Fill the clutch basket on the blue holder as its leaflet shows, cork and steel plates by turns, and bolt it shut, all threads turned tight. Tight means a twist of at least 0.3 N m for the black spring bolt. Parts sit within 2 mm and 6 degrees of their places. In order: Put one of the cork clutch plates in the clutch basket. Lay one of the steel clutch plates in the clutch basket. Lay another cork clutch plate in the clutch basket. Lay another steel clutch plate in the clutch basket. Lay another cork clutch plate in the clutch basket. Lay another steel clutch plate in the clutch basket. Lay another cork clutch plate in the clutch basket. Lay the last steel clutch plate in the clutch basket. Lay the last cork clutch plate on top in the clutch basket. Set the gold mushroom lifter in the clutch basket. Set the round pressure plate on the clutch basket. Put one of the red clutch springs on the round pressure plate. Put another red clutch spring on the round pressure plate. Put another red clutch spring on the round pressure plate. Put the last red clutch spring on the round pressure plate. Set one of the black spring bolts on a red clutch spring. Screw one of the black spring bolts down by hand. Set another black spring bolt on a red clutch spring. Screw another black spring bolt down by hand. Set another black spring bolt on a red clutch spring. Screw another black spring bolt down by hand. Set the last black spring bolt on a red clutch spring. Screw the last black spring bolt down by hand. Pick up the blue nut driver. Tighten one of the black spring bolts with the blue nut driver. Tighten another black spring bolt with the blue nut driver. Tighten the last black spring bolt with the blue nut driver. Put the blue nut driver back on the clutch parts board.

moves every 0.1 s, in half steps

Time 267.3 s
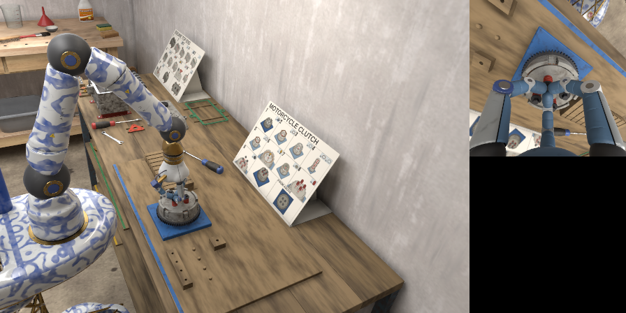C534 R465701483500600500456500590005t500489632i508505632m491505633e410581464

R500502500502614499500i492495494m509495494
R500502500500614500500t500507496i491495493m510494493
R498502500500616500500t500507495m510494492
R498502500502616500500t500508495i490494492m511493492
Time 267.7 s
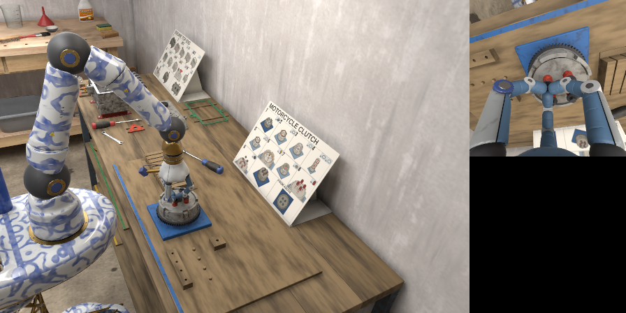C534 R465701483501600500537500593004t500490632i508505632m491505633e409582467

R498502500502616500500i489493492m512493491
R498502500500616500500
R498502500500616500500t500509493i488492490m513492489
R498502500502614500500e493504521
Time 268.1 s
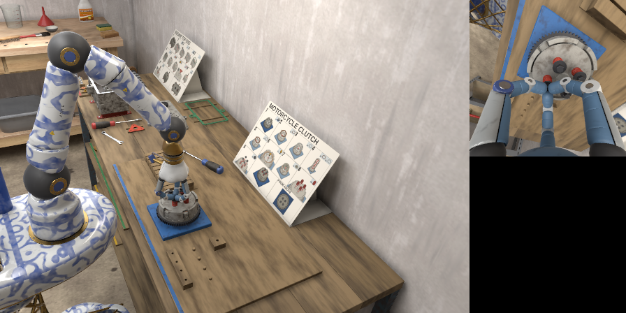C534 R465701483500600500594500534004t500490632i508505633m491505633e408582469

R498502500502614500500t500510493i487492489m514491488
R498502500500616500500t500510492i486491488m515491487
R498502500500616500500
R496502499500616500500t500511491i485491486m516490486
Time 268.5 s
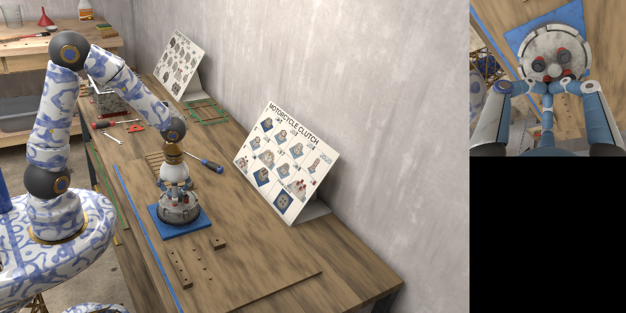C534 R465701483500600500588500453004t500490632i508505633m491505633e406583473

R496502499500616498500
R496502499500614500500t500512490i484490485m517489484e490506532
R496502499500614500500
R496502499500616500500t500513490i482489484m518489484
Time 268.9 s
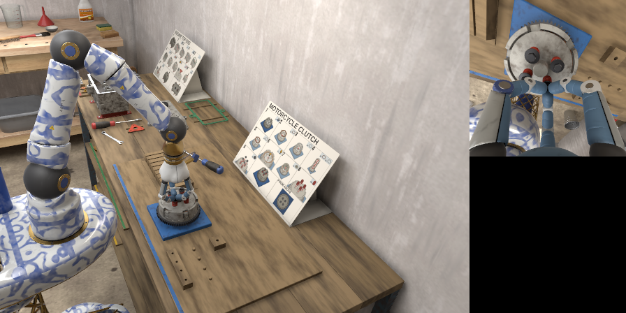C534 R465701483500600500524500403004t500490632i509505633m491505633e405584479

R496502499500616498500t500514489i482489483m519489483
R496502501500614500500
R496502501500614500500t500515488i481488481m520488481
R496502501500616500500
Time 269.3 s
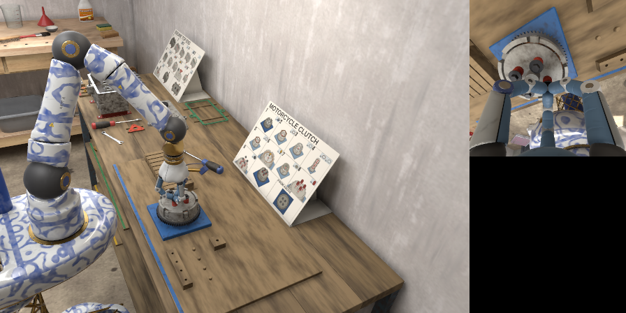C534 R465701483500600500453500412004t500490632i509505633m491505633e402587487

R496502501500616500500e483530558
R496502501500616500500
R496502501500616500500
R496502501500614500500
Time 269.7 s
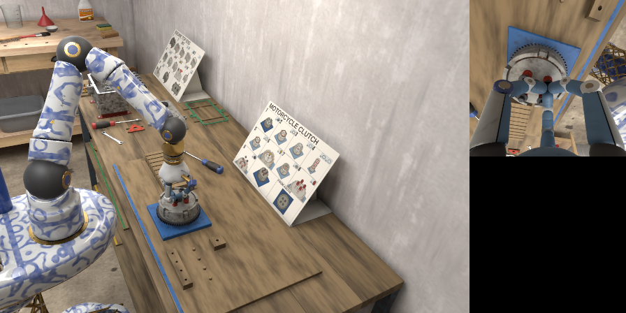C534 R465701483500600500401500486004t500490632i509505633m491505633e399594499

R496502501500590500500e487544557
R496502501500546500500
hold
Rt500516487i480489481m520488480
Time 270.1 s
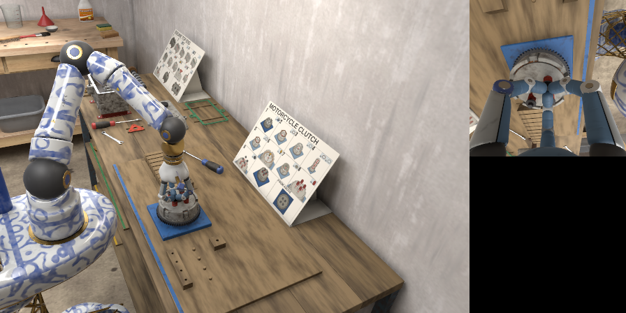C534 R465701483501600500401500517004t500490632i509505633m491505633e398599506

hold
Rt500509494i489494491m511493491
R496500501t500499500i499500500m501500500
Ri501500500m499500500
Rt500498500i502501500m498501500
R498502500500474500500t500498500i503502500m497502500
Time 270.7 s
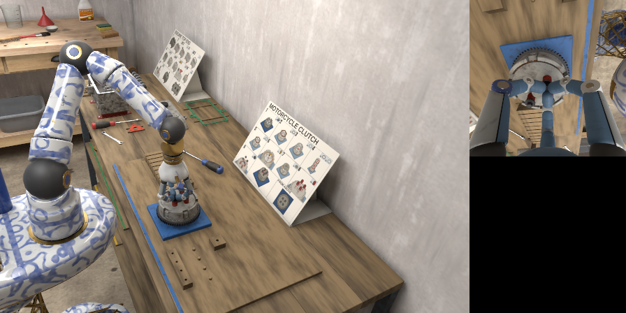C534 R465701483500600500401500515007t500487633i509505633m490505633e397599506

R500502500500430500500t500497500i503502500m497502500
R500502500500398500500t500496500i503502500m497502500
R500500500500388500500
R500500500498386500500t500499500i502501500m498501500
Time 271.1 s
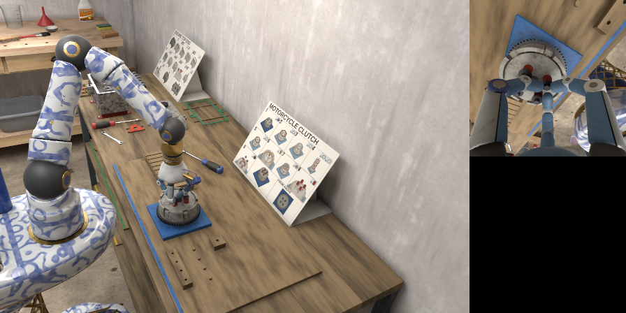C534 R465702483500600500416500446014t500483633i512507633m487507633e399593497

R502498499498386500500t500501500
R502498499500386500500
R502500500500386500500
R500500500500386500500
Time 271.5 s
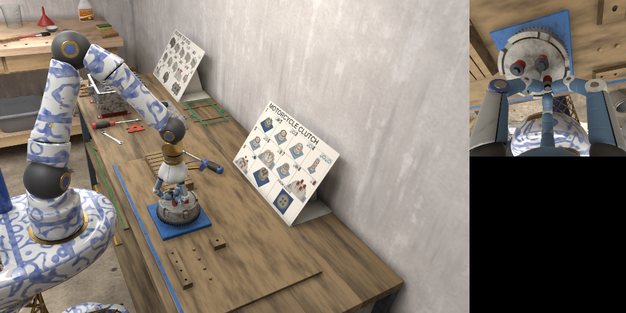C534 R465702483500600500484500401015t500485633i513507633m486507633e402587486

R500500500500386500500
R500498500500386500500
R500498500500386502500
R500500500498386500500
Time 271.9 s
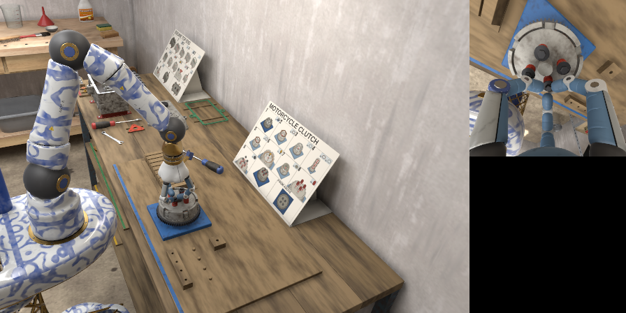C534 R465701483500600500554500416015t500485633i513507633m486507633e405584478

R500500500498386500500
R500500500500386502500
R500500498500386502500
R500500498500386500500
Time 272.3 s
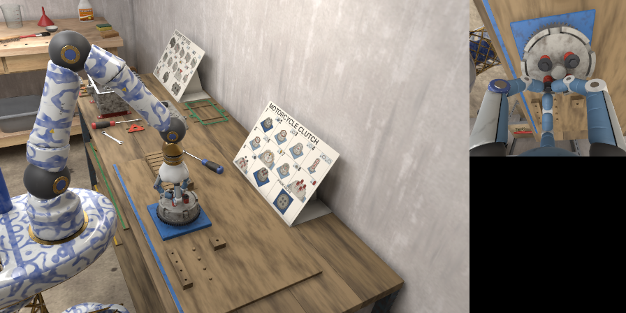C534 R465702483500600500599500484015t500485633i513507633m486507633e407582472

R500498500500386500500
R500498500500386502500e504500491
R500500500498384501500
R500500500498384500500
